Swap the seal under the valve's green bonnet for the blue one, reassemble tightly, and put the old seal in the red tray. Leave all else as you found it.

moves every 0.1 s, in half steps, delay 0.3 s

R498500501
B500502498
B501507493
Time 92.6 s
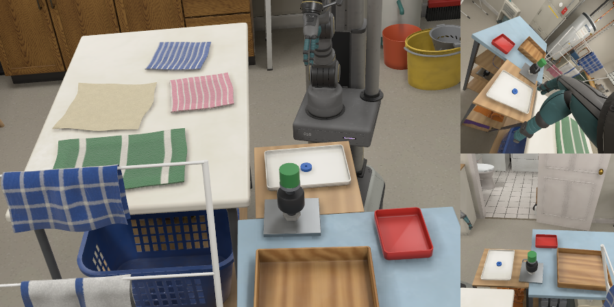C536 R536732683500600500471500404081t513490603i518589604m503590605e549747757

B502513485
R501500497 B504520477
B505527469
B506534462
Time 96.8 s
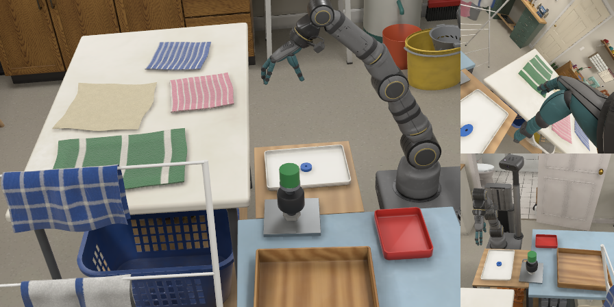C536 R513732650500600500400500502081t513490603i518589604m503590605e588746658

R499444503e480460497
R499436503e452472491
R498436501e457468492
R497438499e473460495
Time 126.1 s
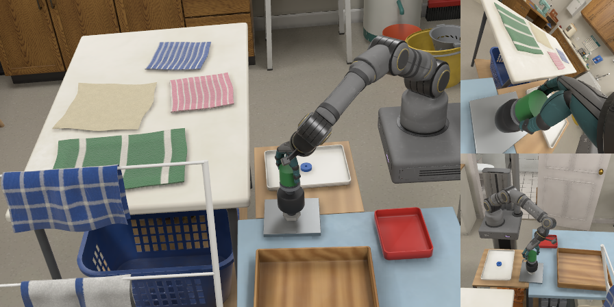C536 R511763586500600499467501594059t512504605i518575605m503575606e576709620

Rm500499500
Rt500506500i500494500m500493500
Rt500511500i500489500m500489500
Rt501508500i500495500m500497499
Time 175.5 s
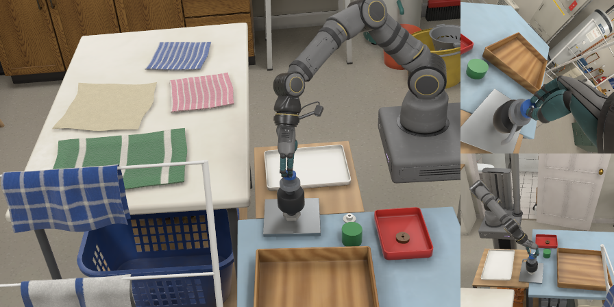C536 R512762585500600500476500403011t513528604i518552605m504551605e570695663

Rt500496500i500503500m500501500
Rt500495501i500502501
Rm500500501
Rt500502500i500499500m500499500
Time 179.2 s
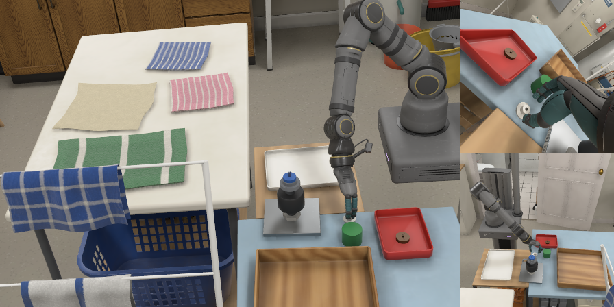C536 R550795581501600500501500400035t513516605i517563605m504563605e568697662

Rt500501500i500499500m500500501
R499504503t500504499i500497499m500498499
Rt500499500i501500500m500498500
Rt500501500i500498500m500497500
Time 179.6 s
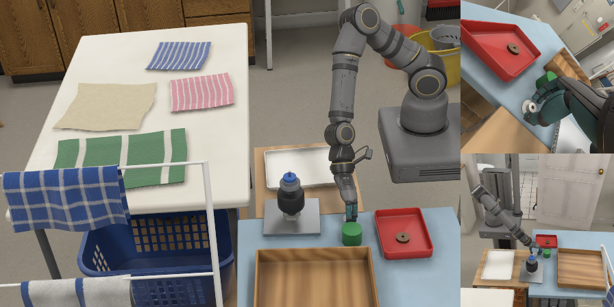C536 R550799581500600500501500400027t513521604i517559605m504561605e566699661

Rt500503500i500497500m500496500
Ri500496500m500495500
Rt500504500i500496500m500495500
Ri500497500m500495500
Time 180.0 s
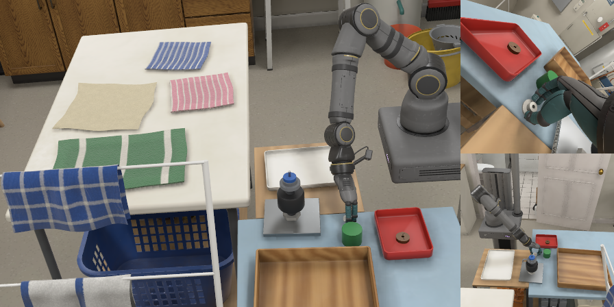C536 R550800581500600500501500400023t513522604i518557605m504557605e566699661

Rt500498500i500496500m500501500
Ri500496500
Ri500496500m500501499
Ri500496500
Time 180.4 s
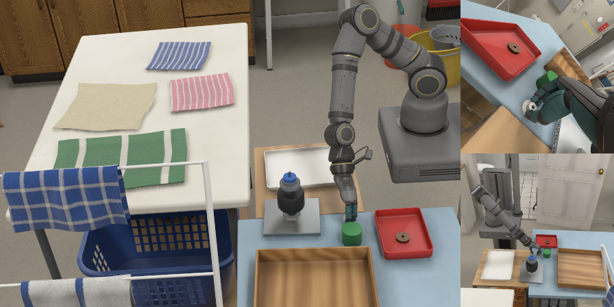C536 R550799581500600500501500400018t513523604i518552605m503555606e566699661

Ri500496500
Ri500496500
Rt500505499i500499499m500499500
Rt501509499i500498499m500498500
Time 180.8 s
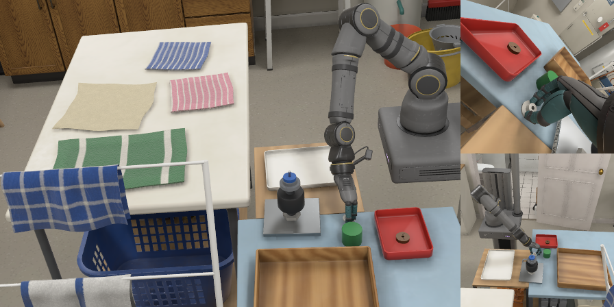C536 R550800581500600500501500400018t513521604i518548605m504555605e566699661

hold
Ri499496499
Ri499494498m500498500
Rt500504499
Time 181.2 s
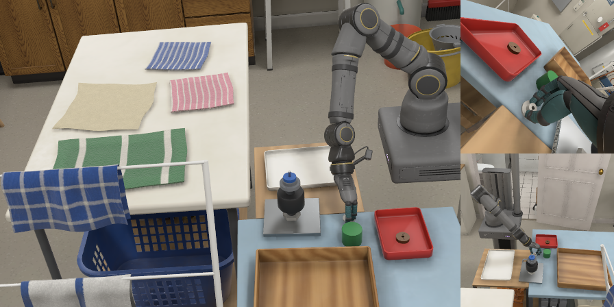C536 R550800581500600500501500400015t513524604i518549605m504554605e566699661

Rt500503500i500495499
hold
Rt501504499
Rt501505499i500496499m500499500
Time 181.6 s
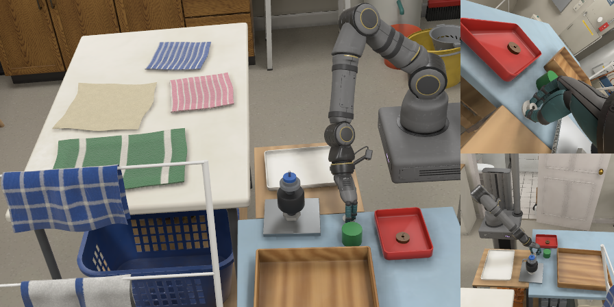C536 R550800581500600500501500400013t512524604i517547605m504552605e566699661

R501486502499500503500
R501462502497500503500
R501428502490500508500
R501398504480500516500
R500380506470500523500
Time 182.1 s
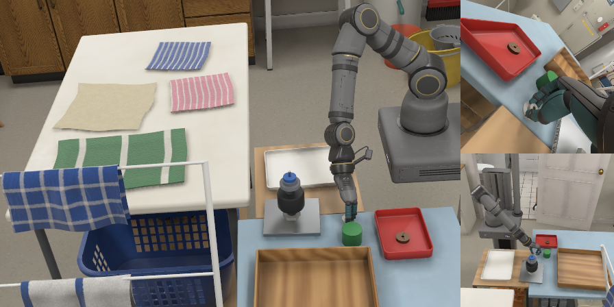C536 R550799581500600500501500400012t512525605i518547606m504551605e567698662

R499374509466500529500
R489374510466500529500
R474374509471500527500t501505499i499494498
R446382509484500516500t501506499m500499500
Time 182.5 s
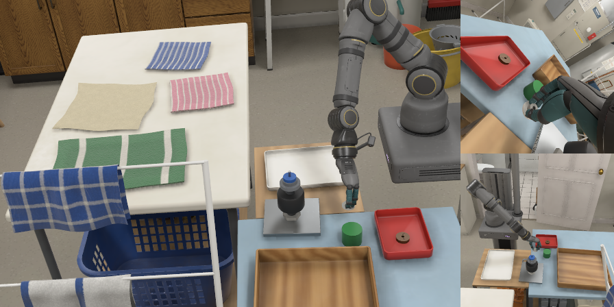C536 R550785581493599491501491400012t512525605i518547606m504551605e573693670

R418398508505500502500t502507499i499493498
R393422508521500486500t502508498m500498500
R377448507530498477500
R374470509530500472500
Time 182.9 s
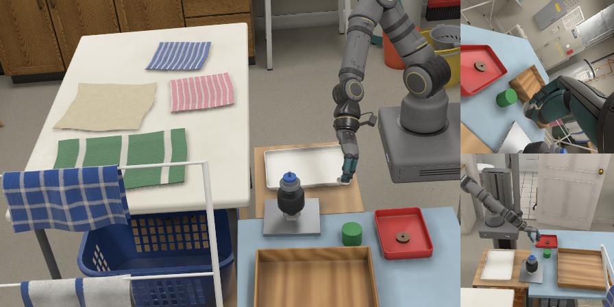C536 R544762582478594475504475403011t512525605i518546606m504551605e583690682

R379488511529500473500m500499499
R396500511524500477500
R419504510517500483500
R448504508
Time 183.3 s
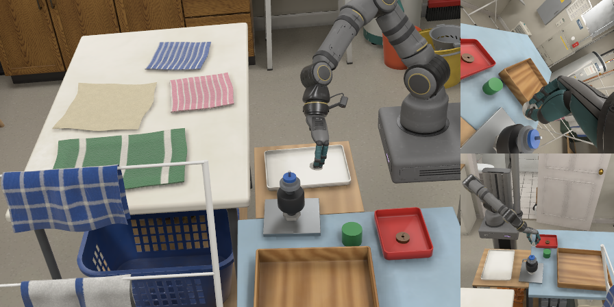C536 R525754584491599490502490401011t513525605i517547606m504550605e574693670

R472500506
hold
Rt500505499i500494498m500500501
hold
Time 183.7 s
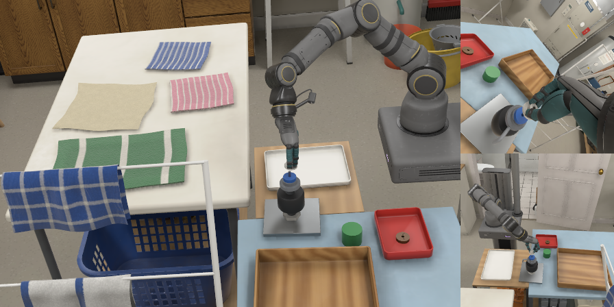C536 R513754585500600499502499400011t513526605i517547606m504550605e567699665

hold
Rt501505499i499495498m500499499
hold
hold
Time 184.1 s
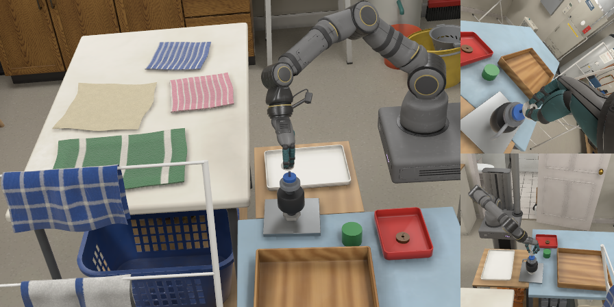C536 R512754585500600500502500400011t512525605i518546606m503551606e566699664

R504506499
R506512498
R506516498
R502516499
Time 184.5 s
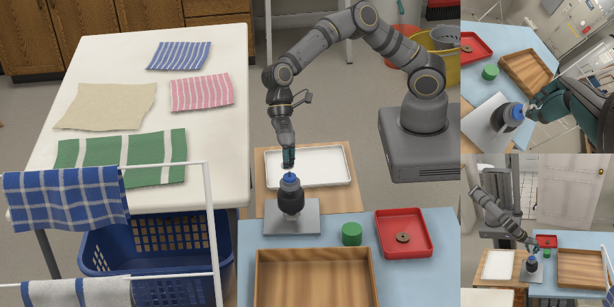C536 R512754585500600500502500400011t512525605i517546606m503550605e566699664

R500514500t502506498
R501512502
R501512502
R501510502t501506499i500494498
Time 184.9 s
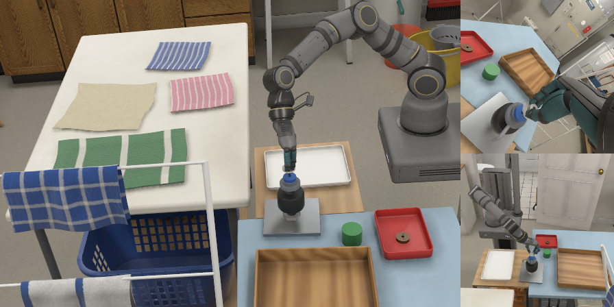C536 R513757585500600500502500400011t512525605i517546606m503550605e566700664

hold
R501504502
Ri500495498m500501500
hold
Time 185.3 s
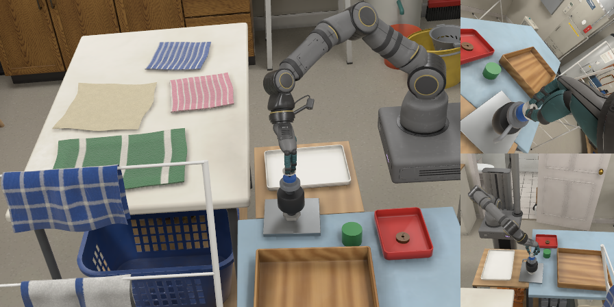C536 R513759585500600500502500400011t513525605i518546606m503550605e565700664

Rm500499500
Rt501505499m500499500
R498504501
R500514500
